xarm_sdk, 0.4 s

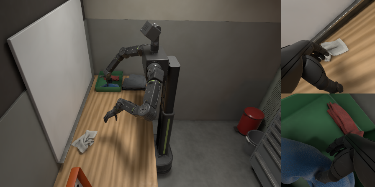R 471 -476 52, 1 20 -98, -9 -98 -20, 51, tips 13 7 105, 17 70 105, 3 71 105, -11 71 102, -23 73 92. L 413 240 181, 0 -1 -100, -100 -1 0, 70, tips 12 2 104, 18 -81 106, 3 -81 105, -11 -81 102, -23 -80 89. Base. Camera 314 1357 1254, -10 -80 -59, -99 10 2
right.set_servo_cartesian([470.7, -475.5, 52.2, -168.2, 0.3, -5.0])
right.set_gripper_position(534)
right.move_thumb(13.0, 7.3, 104.9)
right.move_index(17.1, 70.5, 104.9)
right.move_middle(3.5, 70.7, 105.3)
right.move_ring(-10.7, 71.4, 102.5)
right.move_little(-23.1, 72.8, 91.6)
left.set_servo_cartesian([413.4, 240.2, 181.5, -179.8, -0.6, -89.6])
left.set_gripper_position(735)
left.move_thumb(12.4, 1.7, 104.2)
left.move_index(17.6, -80.7, 105.7)
left.move_middle(3.2, -80.5, 105.2)
left.move_ring(-10.6, -80.6, 102.1)
left.move_little(-23.0, -80.1, 89.4)
base.move(0.0, 0.0, 0.0)

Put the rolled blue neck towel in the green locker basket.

right.set_servo_cartesian([470.0, -475.9, 80.7, -169.4, 0.2, -5.5])
right.set_gripper_position(532)
right.move_thumb(12.6, 7.2, 104.3)
right.move_index(17.2, 70.3, 104.9)
right.move_middle(3.4, 71.3, 105.5)
right.move_ring(-10.7, 71.5, 102.4)
right.move_little(-23.0, 72.8, 91.6)
left.set_servo_cartesian([413.5, 240.0, 181.4, -179.8, -0.5, -89.6])
left.set_gripper_position(729)
left.move_thumb(12.7, 1.5, 104.7)
left.move_index(17.5, -80.2, 105.8)
left.move_ring(-10.5, -80.8, 102.0)
left.move_little(-23.5, -79.4, 89.8)
base.move(0.0, -0.1, 0.0)
